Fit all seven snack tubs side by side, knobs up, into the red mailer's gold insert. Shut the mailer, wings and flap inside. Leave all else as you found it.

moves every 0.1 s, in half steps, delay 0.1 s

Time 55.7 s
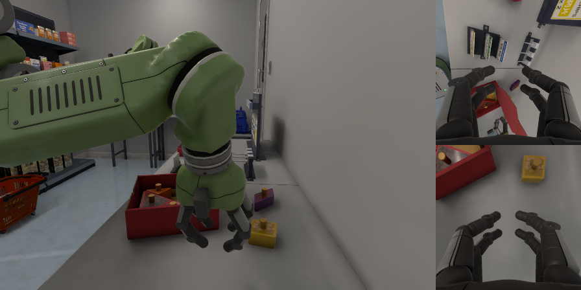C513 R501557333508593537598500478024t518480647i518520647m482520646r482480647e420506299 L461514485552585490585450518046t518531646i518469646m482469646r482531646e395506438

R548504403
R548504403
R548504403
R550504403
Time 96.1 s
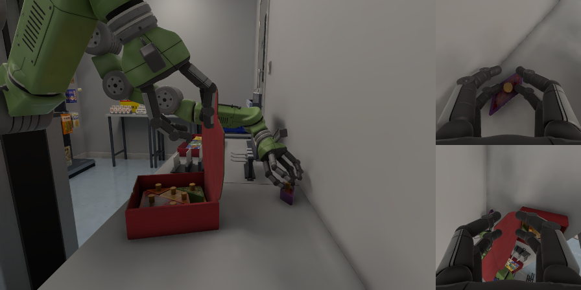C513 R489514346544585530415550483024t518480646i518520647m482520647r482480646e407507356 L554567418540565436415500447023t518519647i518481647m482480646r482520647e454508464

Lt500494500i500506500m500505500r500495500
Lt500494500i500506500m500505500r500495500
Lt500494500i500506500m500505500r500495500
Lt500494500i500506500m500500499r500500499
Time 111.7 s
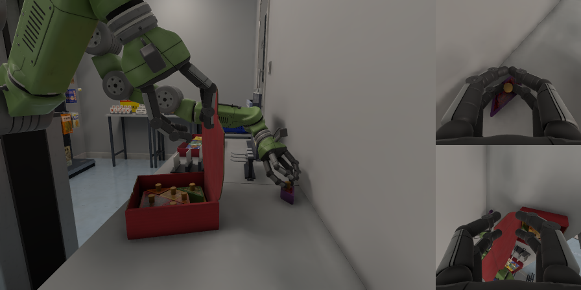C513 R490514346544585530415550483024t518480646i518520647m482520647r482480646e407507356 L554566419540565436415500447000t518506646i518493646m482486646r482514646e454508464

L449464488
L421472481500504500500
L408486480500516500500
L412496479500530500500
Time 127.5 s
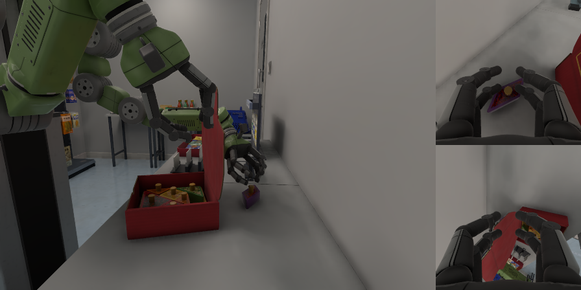C513 R489514346544585530415550483024t518480646i518520647m482520647r482480646e407507356 L525562412539556427411500453024t518520646i518480647m482480646r482520646e424518465

L498518502
hold
hold
hold
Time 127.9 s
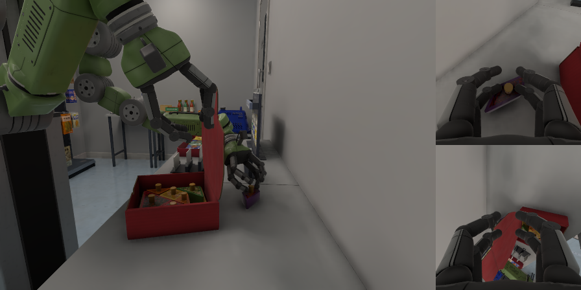C513 R489514346544585530415550483024t518480646i518520647m482520647r482480646e407507356 L525566412539556427411500453024t518520646i518480647m482480646r482520646e424519465

Lt500495500i500505500m500504500r500496500
hold
L498498500i500505500m500504500r500496500
Lt500495500i500505500m500504500r500496500
Lt500495500i500505500m500504500r500496500
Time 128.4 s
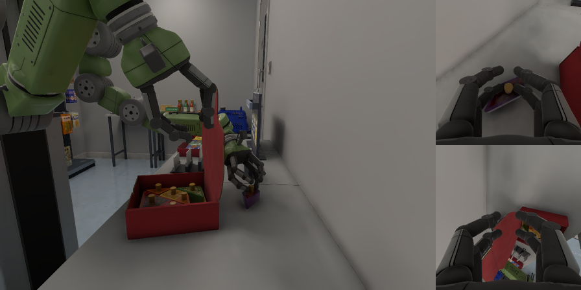C513 R489514346544585530415550483024t518480646i518520647m482520647r482480646e407507356 L525566412539556427412500453015t518515646i518485647m482483646r482517646e424519465

Li500505500m500504500r500495500
Lt500495500i500506500m500499500r500501500
Lt500495500i500506500m500499500r500501500
Li500506499
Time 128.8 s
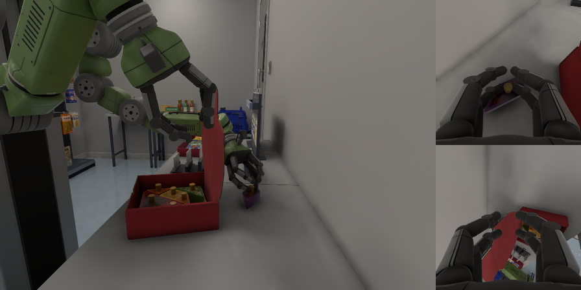C513 R489514346544585530415550483024t518480646i518520647m482520647r482480646e407507356 L525566412539556427411500453004t518510646i518490647m482485647r482515647e424519465

Lt500499500i500502499m500502499r500498499
Lt500496498i500506497m500508497r500491497
Lt500498500i500503500m500503500r500497500
L500490500500502500500t500498499i500503499m500503499r500497499
L505476497500506500500t500497499i500505498m500505499r500496499
L519472492500512500500m500505498r500495498
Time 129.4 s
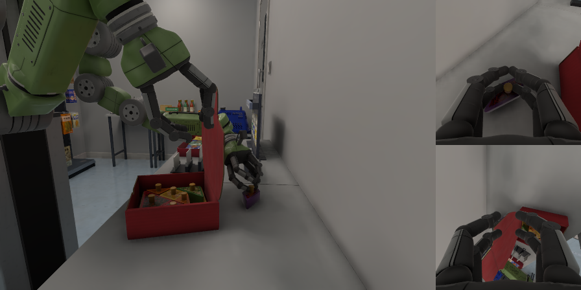C513 R489514346544585530415550483024t518480646i518520647m482520647r482480646e407507356 L525566412538556426411500454000t518507647i518494647m482485647r482515647e424519465

L538476484500520500500
L553486477500528500500
L558492472500532500500
L551500471500532500500
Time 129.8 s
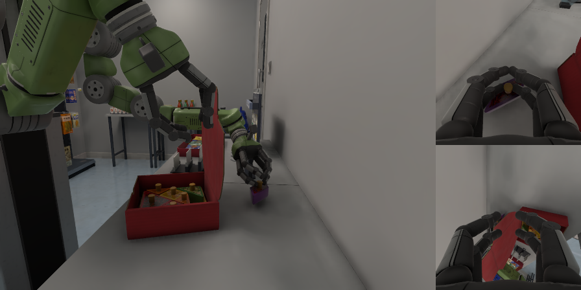C513 R489514346544585530415550483024t518480646i518520647m482520647r482480646e407508356 L531561409528556422406500467000t518507647i518494647m482486647r482515647e438514464

L545502469500528500500
L535506471500524498500
L520514480502516498500
L508518490502508500500
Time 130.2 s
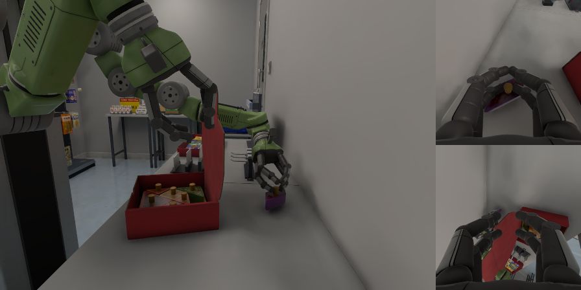C513 R490514346544585530415550483024t518480646i518520647m482520647r482480646e407508356 L541563402510555417401500487000t518507647i518494647m482486647r482515647e461503461

L502512498502504500500e520494496
hold
hold
Li500504498
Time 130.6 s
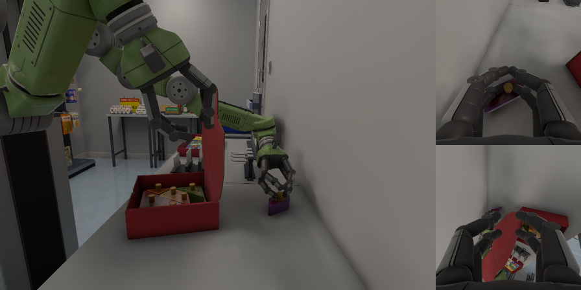C513 R489514346544585530415550483024t518480646i518520647m482520647r482480646e407508355 L542566400507556417400500492000t518507647i518494647m482486646r482515647e467500460

hold
Lt500498498i500503498
Lt500503499i500498499m500501499r500499499
Lt500510500i500490500m500497500r500503500
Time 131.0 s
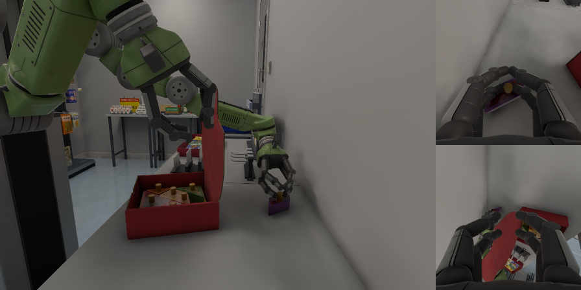C513 R489514346544585530415550483024t518480646i518520647m482520647r482480646e407508355 L542566400507556417400500492000t518507646i518494646m482486646r482515647e467500460

Lt500513501i500486501m500495500r500505500
Lm500495500r500505500
Lt500505500i500493500r500503500
hold
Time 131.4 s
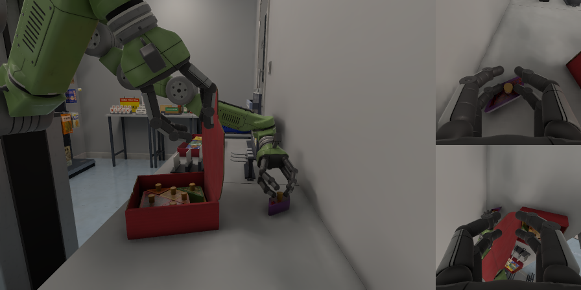C513 R489514346544585530415550483024t518480646i518520647m482520647r482480646e407508355 L542566400507556417400500492020t518519647i518483647m482482646r482519647e467500460

hold
L496492501
L496474501e488510502
L499456504502500500500e482516504
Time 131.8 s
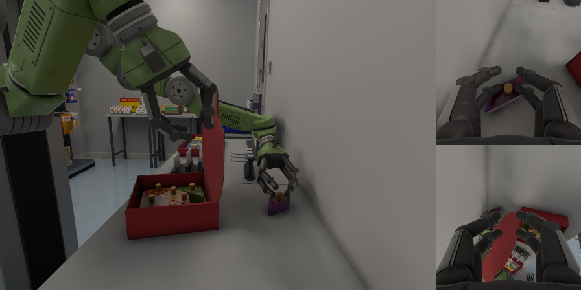C513 R489514346544585530415550483024t518480646i518520647m482520647r482480646e407508355 L542565400507556417400500492024t518520646i518480646m482480646r482520647e467500460

L503446514510502500500e492500502
L505452513518504500500e505482495
L497474496525506501500
L488500480527506503500
